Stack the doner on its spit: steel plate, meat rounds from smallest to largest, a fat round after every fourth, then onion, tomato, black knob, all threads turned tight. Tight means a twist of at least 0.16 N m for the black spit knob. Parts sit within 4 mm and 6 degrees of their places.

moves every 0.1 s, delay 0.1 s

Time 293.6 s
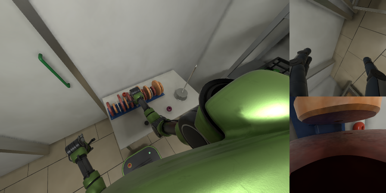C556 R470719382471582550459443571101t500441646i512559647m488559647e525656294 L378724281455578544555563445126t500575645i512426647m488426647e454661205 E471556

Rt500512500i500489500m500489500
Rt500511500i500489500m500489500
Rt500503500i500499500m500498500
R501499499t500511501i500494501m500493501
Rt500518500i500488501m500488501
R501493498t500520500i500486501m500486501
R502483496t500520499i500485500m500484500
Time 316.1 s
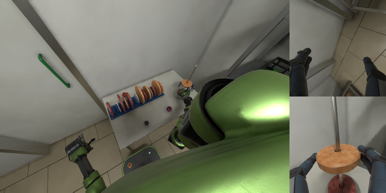C556 R599688407535500594594500465098t500443645i512558646m488558647e551660281 L377724281455578544555563445126t500575645i512426647m488426647e454661205 E471556

R499558498
R499546499
R499535499
R500526499
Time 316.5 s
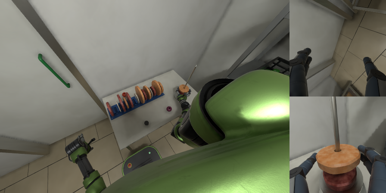C556 R599706407535500594594500465098t500443645i512558646m488558647e556658288 L377724281455578544555563445126t500575645i512426647m488426647e453661205 E471556

R500520498
R500513498
hold
hold
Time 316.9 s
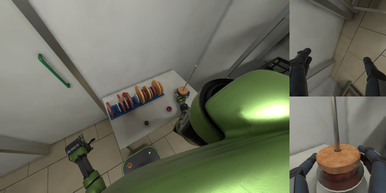C556 R599712407535500594594500465098t500443645i512558646m488558647e559656293 L377724281455578544555563445126t500575645i512426647m488426647e453661205 E471556

hold
hold
R495499490t500510501i500491501m500492501
R491498479500500499500t500499500i500500501m500500501
R485498465499498496500t500498500i500502500m500501500
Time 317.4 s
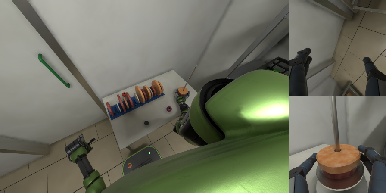C556 R599711405535500594594500465099t500442645i512557647m488559647e558657291 L377724281455578544555563445126t500575645i512426647m488426647e453661205 E471556

R479499453498496493500t500497500i500504500m500502500
R476496456497493488500t500492500i500507500m500507500
R474495464495489484500t500488500i500511500m500511500
R472494474494487481500
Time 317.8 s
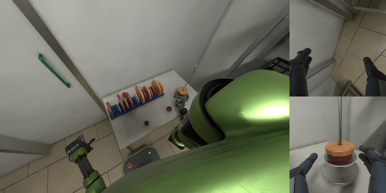C556 R592711392528500596595488472113t500435646i512565647m488566647e549661277 L378724281455578544555563445126t500575645i512426647m488426647e454661206 E471556

R470494479493486480500
R468494483493485481500
R467492485493485481500
R466491487493484482500
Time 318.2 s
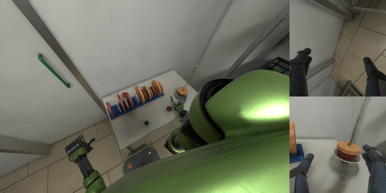C556 R581709386512503599593465490124t500429645i512570647m488570647e542662268 L377724281455578544555563445126t500575645i512426647m488426647e454661205 E471556

R465490489493485482500
R465490491493484482500
R465489492493484482500
R465488494494484482500
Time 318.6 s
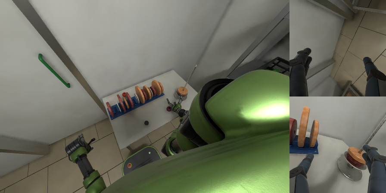C556 R569706383496510599584446509124t500429645i512570647m488570647e538662263 L378724281455578544555563445126t500575645i512426647m488426647e454661205 E471556

R465488494494484482500
R465487496494484481500
R465486497494484481500
R466486498495484481500
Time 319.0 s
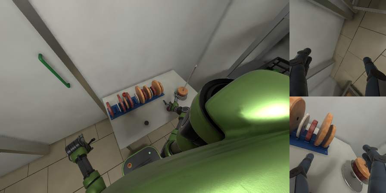C556 R557702381481520596567431527124t500429645i512570647m488570647e537661259 L378724281455578544555563445126t500575645i512426647m488426647e454661205 E471556

R466486500495484482500
R467487501496484482500
R467487503496483481500
R468488504496483481500
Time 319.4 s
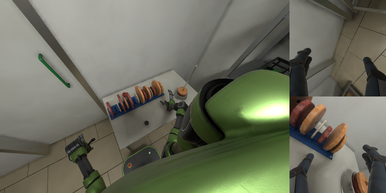C556 R545698381469530590545421541124t500429645i512570647m488570647e538661258 L378724281455578544555563445126t500575645i512426647m488426647e454661205 E471556

R469489506496484481500
R470491508496484481500
R472493510496484481500
R474497513496484481500
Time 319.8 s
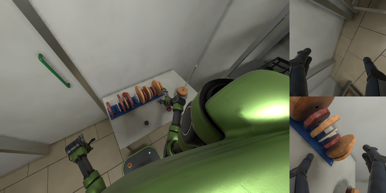C556 R535696383461541582518416551124t500429645i512570647m488570647e541662262 L378724281455578544555563445126t500575645i512426647m488426647e454661205 E471556

R477500516495485481500
R481504519495486480500
R485507522494487480500
R490512526492488480500
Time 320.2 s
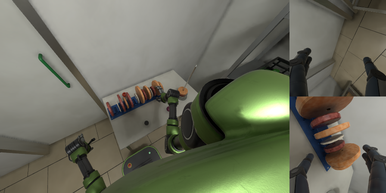C556 R528697389459555573490418556124t500429645i512570647m488570647e542662273 L378724281455578544555563445126t500575645i512426647m488426647e454661205 E471556

R494518531491489480500
R495527536492491483500
R493534538493494488500
R490534534496497493500
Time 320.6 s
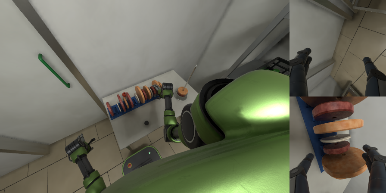C556 R525707402464569562467428561124t500429645i512570647m488570647e542659289 L378724281455578544555563445126t500575645i512426647m488426647e454661205 E471556

R489530528
R490524520
R491518515
R494511509
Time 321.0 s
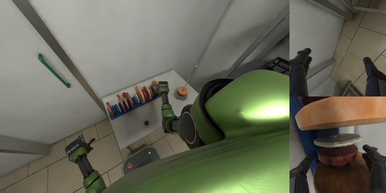C556 R522715408465571562465429561124t500429645i512570647m488570647e540656299 L378724281455578544555563445126t500575645i512426647m488426647e454661205 E471556

hold
hold
hold
hold
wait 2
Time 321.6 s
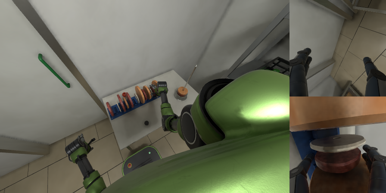C556 R521716410465570562465429561124t500429645i512570647m488570647e540656300 L378724281455578544555563445126t500575645i512426647m488426647e454661205 E471556

R501500500
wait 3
Rt500504500i500496500m500497500
Rt500512500i500488500m500489500
Rt500512500
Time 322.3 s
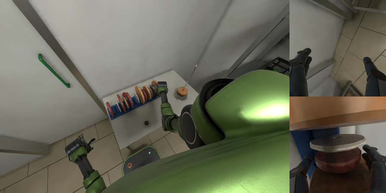C556 R521716410465570562465429561115t500433646i512565647m488566647e540656300 L378724281455578544555563445126t500575645i512426647m488426647e454661205 E471556

Rt500511499i500489499m500490499
Rt500502501i500499501m500501500
Rt500510503i500494502m500495502
Rt500518503i500488503m500489503
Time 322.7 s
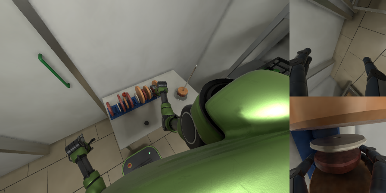C556 R521716410465571562465429561109t500437645i512563646m488563646e540656300 L378724281455578544555563445126t500575645i512426647m488426647e454661205 E471556

Rt500520502i500485502m500486502
R500497499i500483502m500485502
R501488497
R502477495m500485502
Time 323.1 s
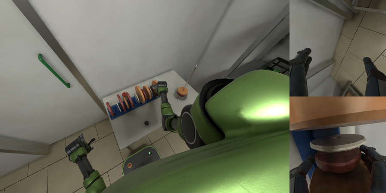C556 R521716410465571562465429562106t500439646i512562647m488562647e540656300 L378724281455578544555563445126t500575645i512426647m488426647e454661205 E471556

R504461492
R505449488500500501500
R506439484501502504500
R506435481502503507500
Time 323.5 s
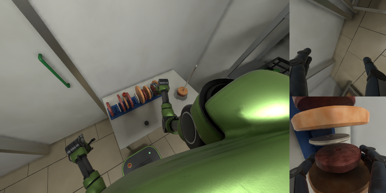C556 R523701407465570562466429562106t500439646i512562647m488562647e541657297 L378724281455578544555563445126t500575645i512426647m488426647e454661205 E471556

R505435479503505512500
R505437479505506517500
R506444481505508520500
R507450485506509521500
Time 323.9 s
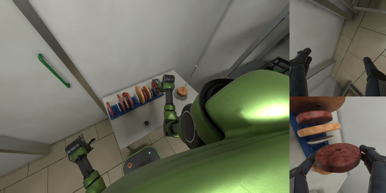C556 R525681400459561567483422560106t500439646i512562647m488562647e543659291 L378724281455578544555563445126t500575645i512426647m488426647e454661205 E471556

R509456489506510521500
R511460493506511521500
R513463496506511521500
R516464499506512521500
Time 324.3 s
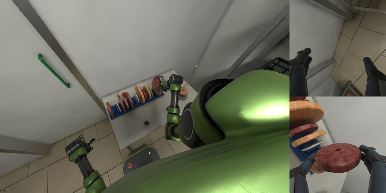C556 R528667398455547576509418556106t500439646i512562647m488562647e544660286 L378724281455578544555563445126t500575645i512426647m488426647e454661205 E471556

R519465501506512521500
R521466502505513520500
R524466502504513520500
R527466502504514520500
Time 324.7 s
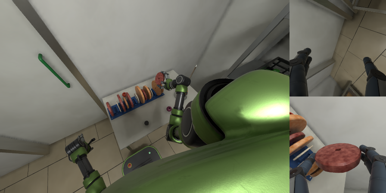C556 R534656399457532585536420548106t500439646i512562647m488562647e546660284 L378724281455578544555563445126t500575645i512426647m488426647e454661205 E471556

R530466503504514520500
R533466503504514519500
R536466503504515519500
R539466502503515519500
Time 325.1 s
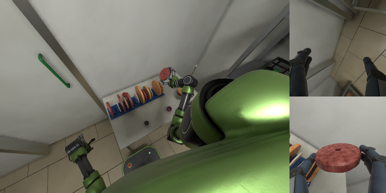C556 R545644401466520592560429538106t500439646i512562647m488562647e548660284 L378724281455578544555563445126t500575645i512426647m488426647e454661205 E471556

R542465502503515519500
R544465501503515518500
R547464500503516518500
R549465499503516518500
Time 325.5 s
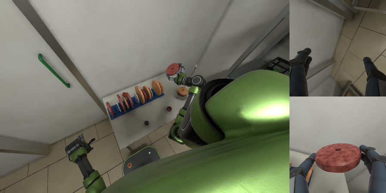C556 R560633402479512597579443524106t500439646i512562647m488562647e551659286 L378724281455578544555563445126t500575645i512426647m488426647e454661205 E471556

R551466499503516518500
R552468499504516518500
R552471499504515519500
R551475500504515519500
